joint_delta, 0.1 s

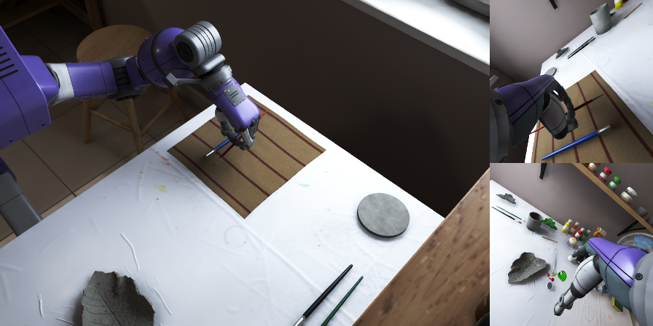R joints 162 16 -70 111 92 -109 94, 419 34 1026, 0 0 -100, 100 0 0, 96, tips 15 -12 123, 21 106 124, 4 106 125, -13 107 122. L joints 13 48 68 118 69 -92 -5, 360 527 789, 6 1 -100, -99 -14 -6, 0, tips 18 -37 106, 20 -52 108, 7 -44 64, -10 -42 58. Torso joints 200. Base. Camera 874 122 1552, -48 39 -78, 63 77 0

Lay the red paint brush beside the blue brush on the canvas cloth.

L482467534498507490458501t500497499i501503498m500500501r500500500
